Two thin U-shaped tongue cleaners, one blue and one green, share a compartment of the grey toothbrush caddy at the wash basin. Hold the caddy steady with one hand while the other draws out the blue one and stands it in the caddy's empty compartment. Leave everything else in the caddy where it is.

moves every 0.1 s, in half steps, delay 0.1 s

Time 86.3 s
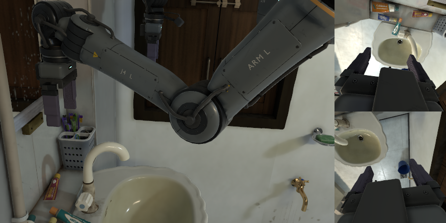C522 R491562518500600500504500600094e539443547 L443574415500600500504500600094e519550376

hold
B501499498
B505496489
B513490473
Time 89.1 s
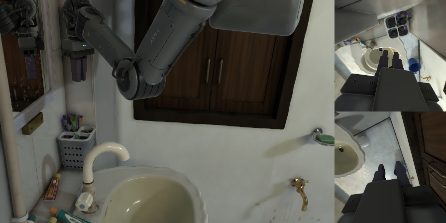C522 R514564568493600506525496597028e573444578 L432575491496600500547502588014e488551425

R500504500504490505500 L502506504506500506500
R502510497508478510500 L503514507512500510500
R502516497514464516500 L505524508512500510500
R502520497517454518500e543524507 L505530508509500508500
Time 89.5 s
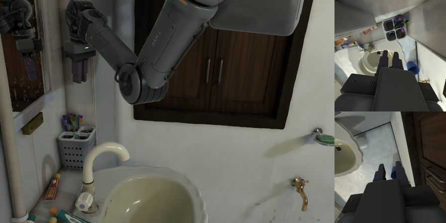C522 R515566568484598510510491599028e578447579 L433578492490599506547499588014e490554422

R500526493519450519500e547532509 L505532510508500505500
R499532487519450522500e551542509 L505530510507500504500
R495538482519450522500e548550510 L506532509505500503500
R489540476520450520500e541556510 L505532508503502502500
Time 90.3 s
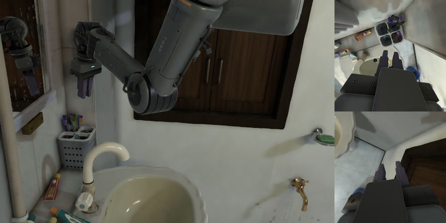C522 R509583558445583509447457573028e597475583 L435592496484598512553498585014e495557418

R453546448519450522500 L501532506495526504500
R447546446520452520500 L500532507494530506500
R438544441519450522500 L499532504493534507500
R430544435519448522500 L496532502491534506500
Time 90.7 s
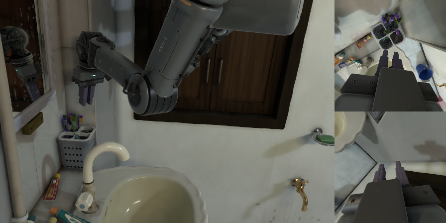C522 R497593545431573497433439543028e610509573 L435600497483598511571505570014e495557417

R425544435520448520500 L495530504492532505500
R424540434520450520500 L495526504492532505500
R426540438515462517500 L496524502491534503500
R426540442510474511500 L494524501491534503500
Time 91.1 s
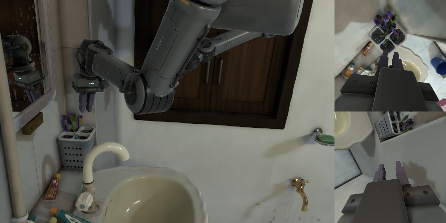C522 R481603531425563480434425509028e602533563 L434606498482598509586512549014e492556417

R422540444506486506500 L494520501492534502500
R422542447 L494516501492534502500
R423544450 L496514499492534502500
R422542454 L497514498490532501500
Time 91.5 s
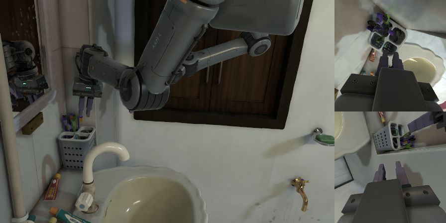C522 R463612519425562477436423503028e587548552 L433610498482598507596516524014e490555418

R430538461 L496512499490532501500
R440534471 L497508501492534502500
R455530478 L500508500493526500500
R467526485 L498506499494516498500
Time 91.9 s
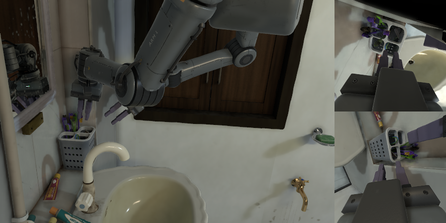C522 R449620511425562477436423503028e573555544 L432612498483598504599517500014e487553419

R477518492 L499502502495508497500
R485512497 L500502500494504494500
R491506499
hold
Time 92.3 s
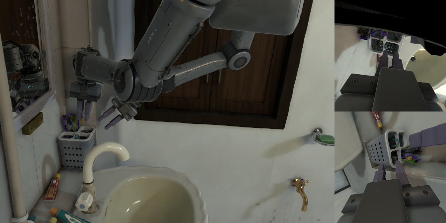C522 R445623510425562477436423503028e569557541 L432613498486599501599514495014e486552422

hold
hold
R497504498 L494508494
R491510496 L488520490
R481514492 L480530487498498499500
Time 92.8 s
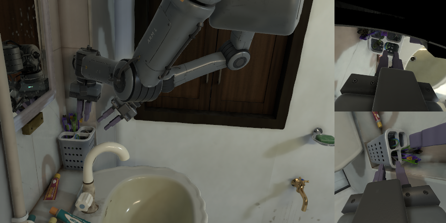C522 R445624510425562477436423503028e567557540 L431614497486599501599514495014e485552421

R478518493 L477536488
R477518495 L476536489501500498500
R483516494 L481532492
R486512496500498500500 L485524497499500497500
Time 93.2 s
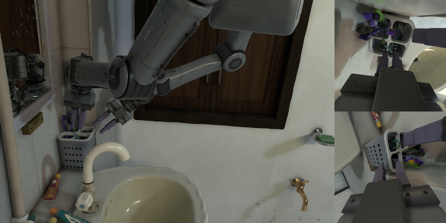C522 R440628508425562477436423503028e562558537 L426622495487599501599513496014e482549422

R489508498 L491518499
R494506498 L493510503501500498500
R497504498 L497510501
hold
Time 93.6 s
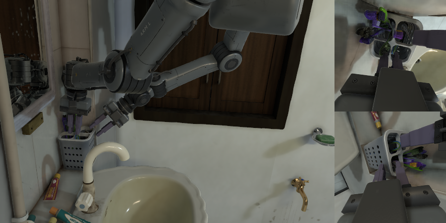C522 R438630507425562477436423503028e560558536 L424626494489599501599511496014e480547424

L499500502
R500500500
hold
R500500500500500500496
hold
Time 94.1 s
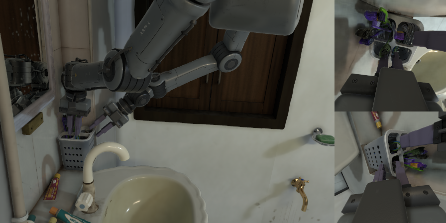C522 R438630507425562477436423503028e560558536 L424626495489599501599511496014e480547424

R500500500500500500496
hold
hold
R500500500500500500496
hold
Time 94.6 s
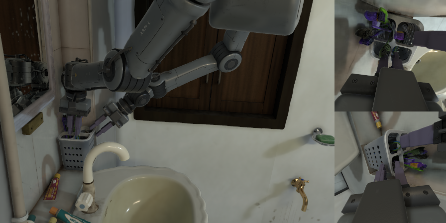C522 R438630507425562477436423503020e560558536 L424626495489599501599511496014e480547424

R500500500500500500496
hold
R500500500500500500496
hold
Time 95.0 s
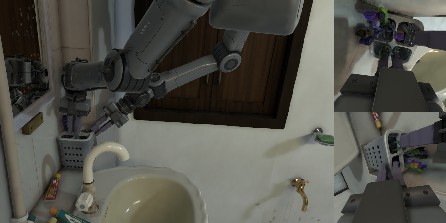C522 R438630507425562477436423503014e560558536 L424626495489599501599511496014e480547424

R500500500500500500496
hold
R500500500500500500496
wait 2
L500504500
L500508500
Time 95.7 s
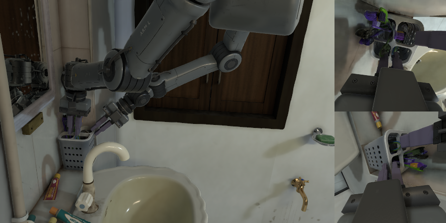C522 R438630507425562477436424503013e559558536 L424626495489599501599511496014e480547424

L500508500
L502506501
L504504501
L510502499
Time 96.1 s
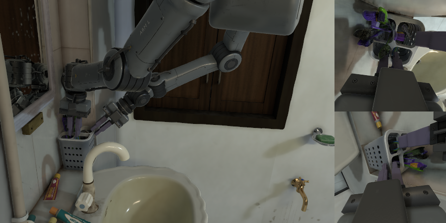C522 R438630507425562477436424503013e560558536 L424627495489599501599511496014e480547424

L518500498
L525500497
L528502497
L528502497
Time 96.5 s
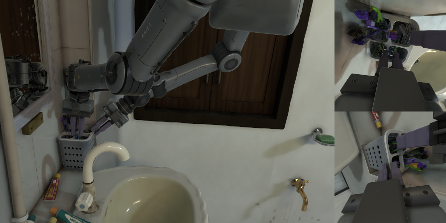C522 R438630507425562477436424503013e559558536 L428627495489599501599511496014e483550422

L525502497
L518502498
L508498498
L496492499
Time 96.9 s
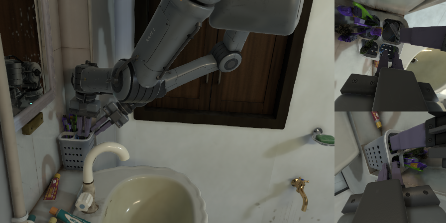C522 R438630507425562477436424503012e559558536 L433627494489599501599511496014e486552420

L478494500499498497500
L466498502
L467502503499500497500
L476506504
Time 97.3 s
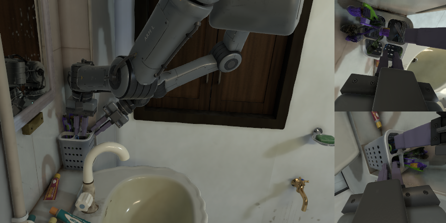C522 R438630507425562477436424503012e560558536 L428626494490600500599510496014e482548423

L487510501
L496512499
L506508499
L510504499499500497500
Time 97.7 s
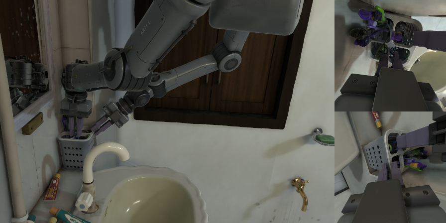C522 R438630507425562477436424503012e560558536 L425628495491600500600509496014e480547425

L516502498499500494500
L516498501500500493500
L516500498501500491500
L513502499501500491500
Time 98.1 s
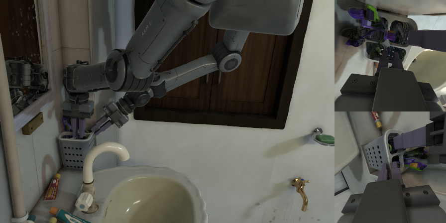C522 R438630507425562477436424503012e560558536 L429628494496600500600504496014e481547425

L507508500500500493500
L502510501
L500506500
hold
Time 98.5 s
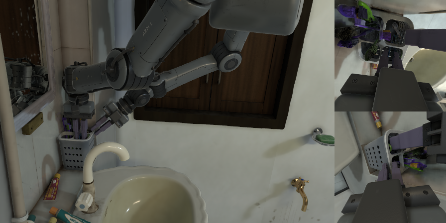C522 R438630507425562477436424503012e560558536 L430630494500600500600500496014e481546427

hold
hold
L498500499498500499496
hold
L499498502500500500496
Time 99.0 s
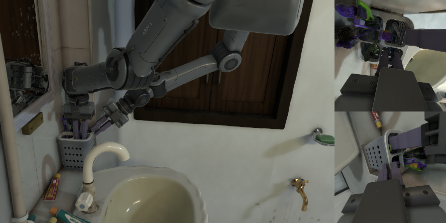C522 R438630507425562477436424503012e560558536 L430630494500600500600500496014e481546427

L503500499500500500497
hold
L500500500500500500497
hold
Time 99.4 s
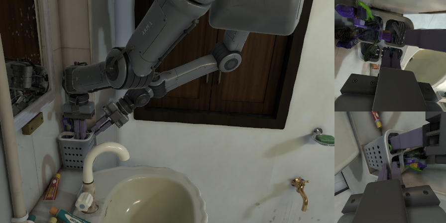C522 R438630507425562477436424503012e560558536 L430630494500600500600500496004e481546427

hold
L500496500
L500488500
L500474500500500500505
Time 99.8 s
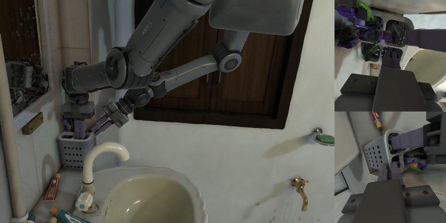C522 R438630507425562477436424503012e560558536 L430629495500600500600500496004e481546427

L501458498
L501440498
L502428494500500500500
L502422494501500503500
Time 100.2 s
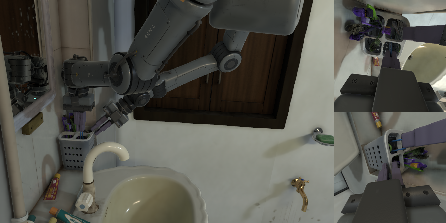C522 R438630507425562477436424503012e560558536 L430618494500600500600500496004e485550425

L504424493499500504500
L505428496499500504500
L502436497499500504500
L498450499498500506500
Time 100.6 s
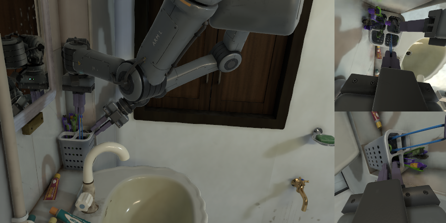C522 R438630507425562477436424503012e560558536 L431601493496600501600504496004e490552425

L491464499500500512500
L483478501500500514500
L478492500500500514500
L477498502500500514500
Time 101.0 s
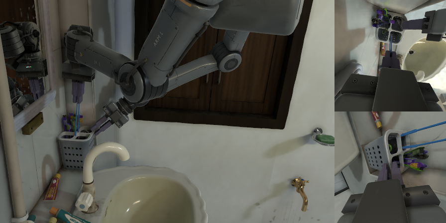C522 R438630507425562477436424503012e560558536 L428594493487599500599513496004e488552423

L482506502501502513500
L490508501502500508500
hold
hold
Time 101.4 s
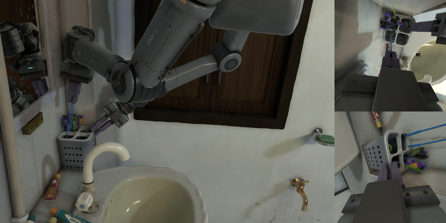C522 R438630507425562477436424503012e560558537 L425595493479598501598521496004e485552420

hold
L499512502
L498526503
L496542502
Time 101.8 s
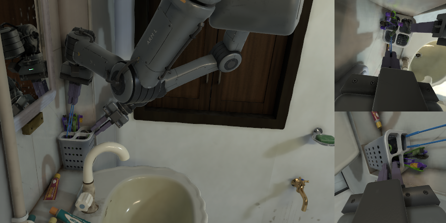C522 R438630507425562477436424503012e560558536 L425598493480598501598520496004e485552420

L494556501
L493564500
L492570502501502498500
L491570503
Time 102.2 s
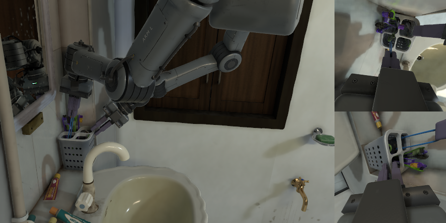C522 R438630507425562477436424503012e560558536 L423612494480598501598520496004e481550418

L489564502501500496500
L488556504500500493500
L487548506501500491500
L489538502500500493500
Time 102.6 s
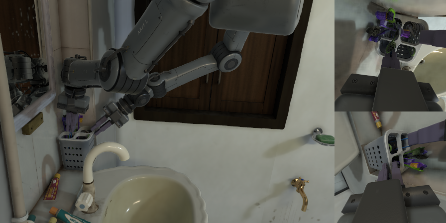C522 R438630507425562477436424503012e560558536 L421625494485599501599515496004e477545423

L490526501501500496500
L496518499
L500512500501500498500
L500506500
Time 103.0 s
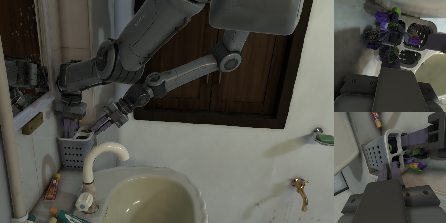C522 R438630507425562477436424503012e560558536 L419630494488599501599512496004e475542427

hold
hold
L500502500500500500510
L500502500500500500505
hold
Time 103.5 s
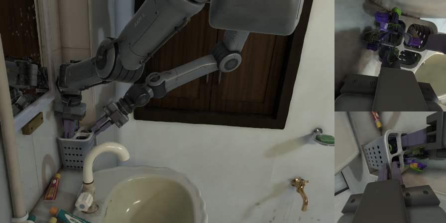C522 R438630507425562477436424503012e560558536 L419630495488599501599512496004e475542427

hold
hold
hold
L500498500
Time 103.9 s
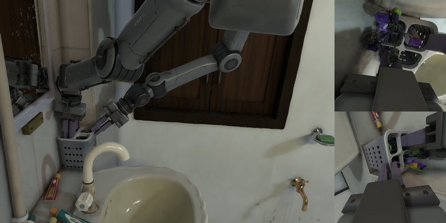C522 R438630507425562477436424503012e560558537 L419630494488599501599512496008e475542427

L500492500
L502486501499500502500
L504480501
L509480501499500502500
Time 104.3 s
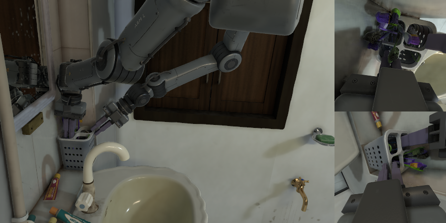C522 R438630507425562477436424503012e560558537 L420628495487599501599513496008e476543426

L516484498
L521488497
L516494498
L504498501
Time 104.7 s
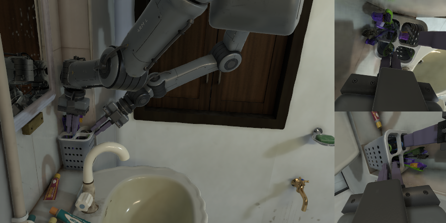C522 R438630507425562477436424503012e560558537 L423625494486599500599514496008e479547423

hold
hold
R500500500500500500532 L511500502500500500513
L524498504499500497500
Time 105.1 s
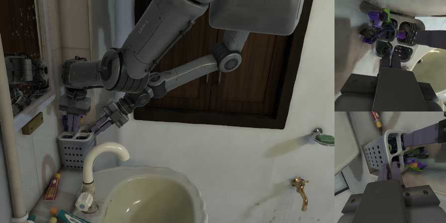C522 R438630507425562477436424503012e560558537 L423624495486599500599514496008e479547423

L539500502500500493500
L545502501500500493500
L542508498500500493500
L532510499
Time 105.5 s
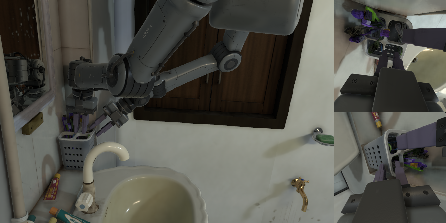C522 R438630507425562477435424503040e560558537 L432625495491600500599509496021e484551421

R498500499 L517512499499500497500
L506514499
L492508502
R500498500 L484504502
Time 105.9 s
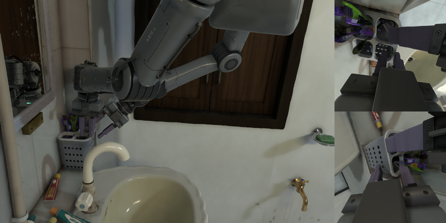C522 R438630507425562477436424503044e559558536 L435627495493600500600507496021e484551422

R508494503 L479500503
R517488506 L476498501
R527480510 L483494501
R535474513 L490488501
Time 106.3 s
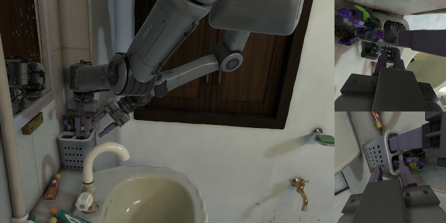C522 R440628508425562477436424503044e564557539 L430627495493600500600507496021e481548424

R544466517 L497478501501500503500
R552462519 L503468499501500506500
R555462522 L514454497500500507500
R553464525 L524442496501500510500
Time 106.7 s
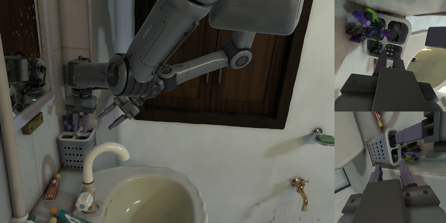C522 R451620512425562477436424503044e576554546 L430621495490599501599510496021e484551421

R544470521 L532442495500500512500
R533476515 L536448492500500512500
R524484511 L534458496500500512500
R515490507 L529468495500500512500
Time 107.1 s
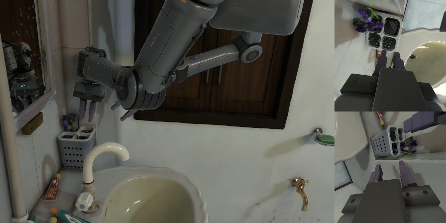C522 R460614516425562477436424503044e584550551 L437609494481598501598519496021e490556415

R507494504 L519480496500500507500
L511488498499500504500
L507494500
hold
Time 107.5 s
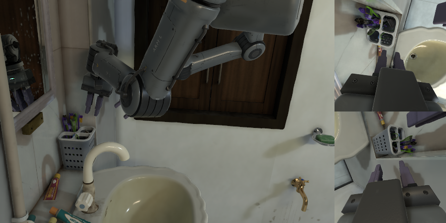C522 R461613517425562477436424503044e585549552 L441604493476597501597524496021e491558412

L500500500
hold
hold
hold
